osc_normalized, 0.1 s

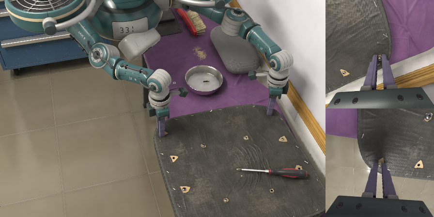R 420 33 83, 5 1 -100, 100 5 5, 10. L 424 433 83, 4 3 -100, -91 41 -2, 10. Camera 1253 -187 1170, -64 17 -75, 25 97 1

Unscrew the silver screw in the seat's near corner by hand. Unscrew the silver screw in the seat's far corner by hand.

[0.001, -0.003, 0.001, -0.017, -0.006, 0.330, 1.00, -0.001, -0.004, 0.001, -0.018, -0.012, 0.332, 1.00]
